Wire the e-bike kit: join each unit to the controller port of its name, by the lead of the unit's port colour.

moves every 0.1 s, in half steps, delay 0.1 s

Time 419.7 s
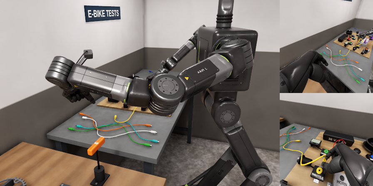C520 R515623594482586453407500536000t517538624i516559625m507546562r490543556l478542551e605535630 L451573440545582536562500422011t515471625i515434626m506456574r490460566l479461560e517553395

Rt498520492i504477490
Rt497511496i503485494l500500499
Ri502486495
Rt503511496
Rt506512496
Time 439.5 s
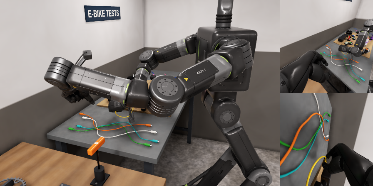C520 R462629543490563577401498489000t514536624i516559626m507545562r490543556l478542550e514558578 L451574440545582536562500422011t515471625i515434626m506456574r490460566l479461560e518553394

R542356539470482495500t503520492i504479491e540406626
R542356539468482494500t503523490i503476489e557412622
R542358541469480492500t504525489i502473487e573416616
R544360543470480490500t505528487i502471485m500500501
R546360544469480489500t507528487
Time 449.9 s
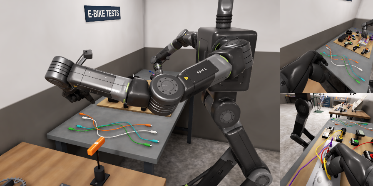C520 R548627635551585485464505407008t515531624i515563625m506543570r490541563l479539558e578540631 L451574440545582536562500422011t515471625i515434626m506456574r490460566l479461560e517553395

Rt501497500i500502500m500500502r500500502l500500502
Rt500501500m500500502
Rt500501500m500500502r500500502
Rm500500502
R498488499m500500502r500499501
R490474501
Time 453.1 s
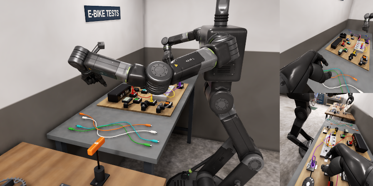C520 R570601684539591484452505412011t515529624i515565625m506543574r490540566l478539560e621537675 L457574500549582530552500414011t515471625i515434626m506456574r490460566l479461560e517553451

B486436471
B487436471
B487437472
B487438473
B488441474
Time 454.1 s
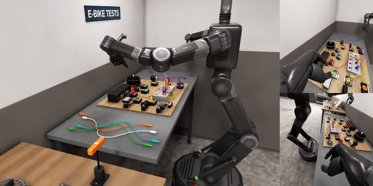C520 R624601744536591477437505423011t515529624i515565625m506543574r490540566l478539560e671537724 L479574583554582520535500406011t515471625i515434626m506456574r490460566l479461560e528553521

B495473488
B496480491
B498488494
hold
hold
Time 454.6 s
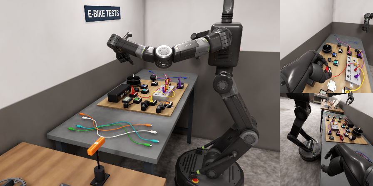C520 R635601753535591476434505425011t515529624i515565625m506543574r490540566l478539560e680537730 L485573598554582518531500405011t515471625i515434626m506456574r490460566l479461560e530553532

hold
R478488490498506499500 L499508480500490504500 B500500500
R455480488497514498500 L497518465496480509500
R426468478495524497500 L492532438493468515500
R410460470494528498500 L490540422491460518500
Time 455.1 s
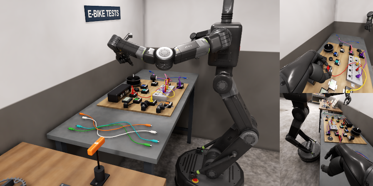C520 R629599751534590472430505429011t515529624i515565625m506543574r490540566l478539560e677536731 L483576594549584521539500408011t515471625i515434626m506456574r490460566l479461560e534556523

R389452462492534497500 L487550406488452518500
R380446461492536497500 L487552399487450520500
R376444460491538496500 L487554399484448521500
R373446461489540498500 L488554400481446519500
R373446461488540500500 L495552401479446518500
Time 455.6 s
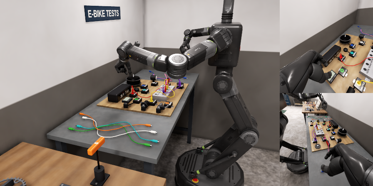C520 R601587742527587458413503452011t515529624i515565625m506543574r490540566l478539560e669535734 L479589572525593526572500431011t515471625i515434626m506456574r490460566l479461560e549558498

R376448463490538501500 L502548401479446515500
R389450466492534502500 L510542404477446514500
R402456468493532500500e465486506 L517538404476446511500e534478465
R425466476494526501500 L526532407474446507500e545452455
R445476481496518502500 L533530407475446505500
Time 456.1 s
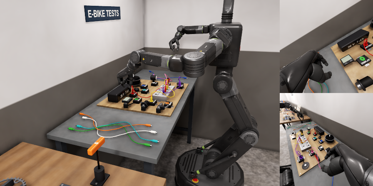C520 R573576734513583445402501479011t515529624i515565625m506543574r490540566l478539560e659533735 L479600548505599514595500470011t515471625i515434626m506456574r490460566l479461560e563551484

R470488490497510501500 L543524404473444504500
L550522408473446502500
L554516409472446499500
L558514409473446497500
L560516410474444493500
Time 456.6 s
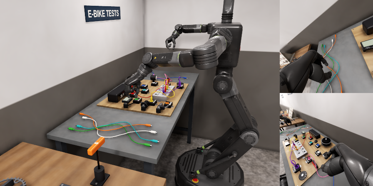C520 R567573732509582443401500485011t515529624i515565625m506543574r490540566l478539560e658533736 L490606525501600493599500514011t515471625i515434626m506456574r490460566l479461560e571540477

L560520410475444491500
L555528411474444488500
L552536412475446487500
L544546414478446483500
L539552413479446481500
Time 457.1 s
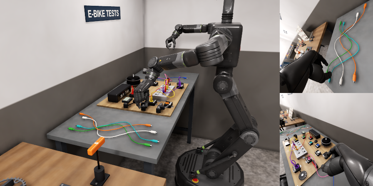C520 R568573732509582443401500485011t515529624i515565625m506543574r490540566l478539560e658533736 L505613501518595475580500560011t515471625i515434626m506456574r490460566l479461560e572540477

L533560416480444480500
L528564420482446479500
L520568428485450479500
L515564436489458481500
L511550453493468486500
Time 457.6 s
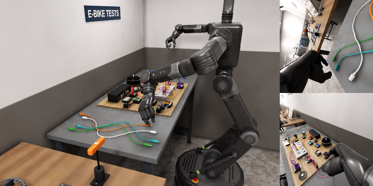C520 R568573732509582443401500485011t515529624i515565625m506543574r490540566l478539560e658533736 L512627483542587476550500586011t515471625i515434626m506456574r490460566l479461560e566552482

L507534467494478491500
L505518482496488495500
L502506494
hold
hold
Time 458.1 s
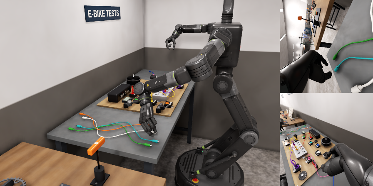C520 R567573732509582443401500485011t515529624i515565625m506543574r490540566l478539560e658533736 L514633478551584479538500593011t515471625i515434626m506456574r490460566l479461560e565557484

hold
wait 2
R501500503 L499500502
L498500503
R501500503
hold
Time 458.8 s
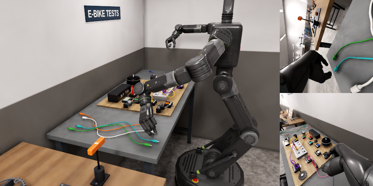C520 R568574732509582443401500485011t515529624i515565625m506543574r490540566l478539560e657533736 L513633478551584479538500592011t515471625i515434626m506456574r490460566l479461560e564557485

hold
L501498498
L500502500499498497500
L500512500495498490500
L496520502492498483500
L496524502490498479500
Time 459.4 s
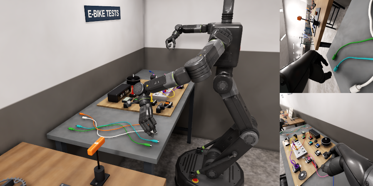C520 R568574732509582443401500485011t515529624i515565625m506543574r490540566l478539560e657533736 L514635478554581478537500593011t515471625i515434626m506456574r490460566l479461560e562561487

L496524502490498479500
L499526502490498479500
L497524501490498479500
L497524501490496479500
L499522502491498485500
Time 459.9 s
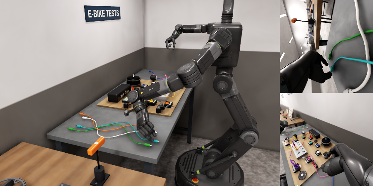C520 R567574732509582443401500485011t515529624i515565625m506543574r490540566l478539560e657533736 L513641478568568473536501593011t515471625i515434626m506456574r490460566l479461560e555570498

L500520500495498492500
L501516498
L501508498500500500500
hold
hold
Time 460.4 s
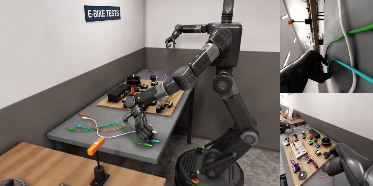C520 R567574732509582443401500485011t515529624i515565625m506543574r490540566l478539560e657533736 L513644478572563472534502594011t514471624i515434626m506456574r490460566l479461560e553573502

Lt501495500i500505500
L503498499
Lt501495500i500505500
L501498498t501495500i501505500
Lt500495500i500505500
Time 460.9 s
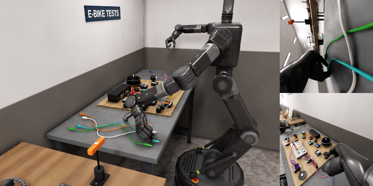C520 R567574732509582443401500485011t515529624i515565625m506543574r490540566l478539560e657533736 L513644478572563472535502594003t515466625i516439626m506456574r490460566l479461560e554573502

Lt500495500i500505500
Lt501492497i501509497m500500499r500500499l500500499
Lt502482493i503518492m500500497r500500497l500500498
Lt503473488i505527487l501500497
Lt503473488i505527487m500500497r500500497
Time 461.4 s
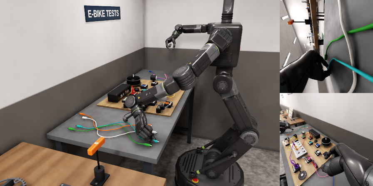C520 R567574732509582443401500485011t515529624i515565625m506543574r490540566l478539560e657533736 L513644478572563472535502594000t515464624i516442625m507456572r490460564l479461558e554573502

Lt504472487i506528487m500500497r500500497l501499497
Lt504472487i505528486m500500497r500500497
Lt504472487i505529486m500500497r500500497l500500498
Lt504471487i506530485m500500497r500499497l500500498
Lt504471486m500500497l500500498
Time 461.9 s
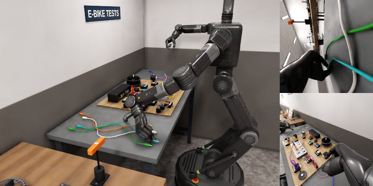C520 R567574732509582443401500485011t515529624i515565625m506543574r490540566l478539560e657533736 L513644478572563472535502594000t515463624i516442626m507456567r490460559l479461554e554573502

Lm500500497r500499497l500499498
Lm500500497
hold
Lt505471486m500499498r500499499l500499499
hold
hold
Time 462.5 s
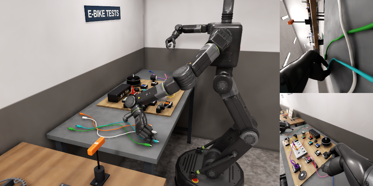C520 R567574732509582443401500485011t515529624i515565625m506543574r490540566l478539560e657533736 L513644478572563472535502594000t515463624i516442626m507455563r490458556l478459551e554573502

L502476501r499499499
L501452506501504503500
L500420519504510512500
L501402536510520521500e531426430
L500382555515528529500
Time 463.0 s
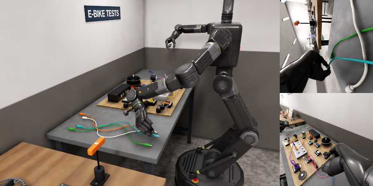C520 R567574732509582443401500485011t515529624i515565625m506543574r490540566l478539560e657533736 L512632482565569469541502591000t515463624i516442626m507455563r490457556l478459551e558564493

L502374568519534534500
R502500501 L498376584524538537500
L496384595528538537500
L493400607530538534500
L491410613533538533500
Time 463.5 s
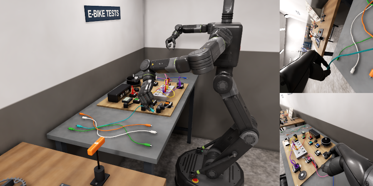C520 R568574733509582443401500485011t515529624i515565625m506543574r490540566l478539560e657533736 L511605502532590469566502575000t515463624i516442626m507455563r490457556l478459551e567546480

L488422623534538532500
L486430624537538528500
L485436626537538524500
L485438626538538522500
L484440628541538522500
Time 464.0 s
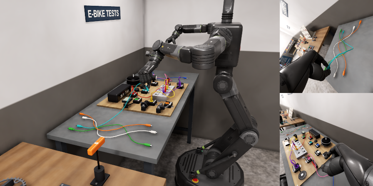C520 R568574733509582443401500485011t515529624i515565625m506543574r490540566l478539560e657533736 L507588532503600492586501551000t515463624i516442626m507455563r490457556l478459551e566543480

L485444626542538520500
L487450627542538515500
L490458629542540513500e474516519
L500478633541542510500
L510502632541544507500
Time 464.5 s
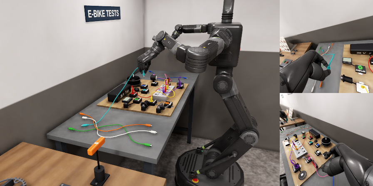C520 R568574733509582443401500485011t515529624i515565625m506543574r490540566l478539560e657533736 L504578565494596526598501521000t515463624i516442626m507455563r490457556l478459551e560548485

L524536625536544504500
L535562615531544501500
L545584603523540498500
L549598594518538497500
L547610582513534499500
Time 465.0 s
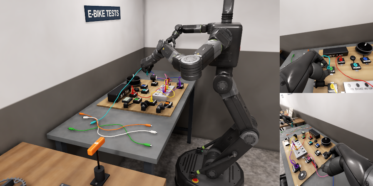C520 R568574733509582443401500485011t515529624i515565625m506543574r490540566l478539560e657533736 L513592594507588547599500486000t515463624i516442626m507455563r490457556l478459551e557561491

L542616572511532498500
L532614554507526497500
L521604537503520499500
L514582523502514501500
L509556513502510501500
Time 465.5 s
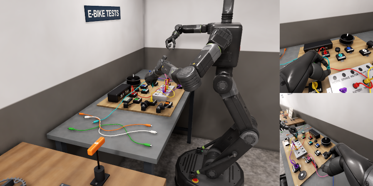C520 R567574733509582443401500485011t515529624i515565625m506543574r490540566l478539560e657533736 L520618607518585549594500465000t515463624i516442626m507455563r490457556l478459551e558575498

L504528505
hold
hold
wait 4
L500498496
hold
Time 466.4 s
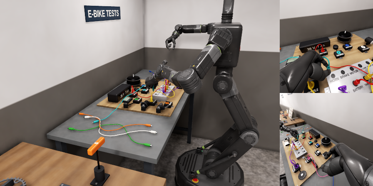C520 R568574733509582443401500485011t515529624i515565625m506543574r490540566l478539560e657533736 L521621608519585549593500464000t515463624i516442626m507455563r490457556l478459551e559576499

hold
hold
L510506499508500498500
L519512503516500498500
L526518505521500497500
L524516504521500497500
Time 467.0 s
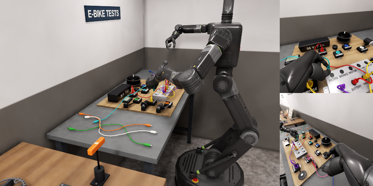C520 R567574733509582443401500485011t515529624i515565625m506543574r490540566l478539560e657533736 L523622608520582554593502464000t515463624i516442626m507455563r490457556l478459551e562578497

L515516503
L506516499
L500514500e501502503
L501512498e499500502
L500508500e501502503
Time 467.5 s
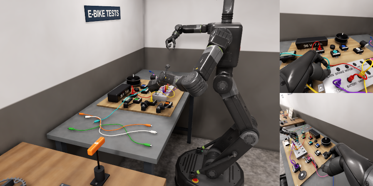C520 R568574733509582443401500485011t515529624i515565625m506543574r490540566l478539560e657533736 L526626609521577560593503464000t515463624i516442626m507455563r490457556l478459551e564579497

L499508497e502504501
L501506498e502502501
hold
hold
hold
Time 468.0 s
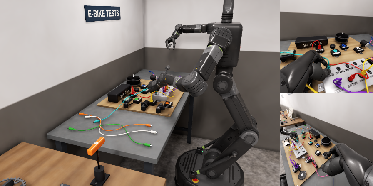C520 R568574733509582443401500485011t515529624i515565625m506543574r490540566l478539560e657533736 L525627609521577561593503464000t515463624i516442626m507455563r490457556l478459551e564580497

L501506498
L501510498
L502514497
L504516498500500500500
hold
hold
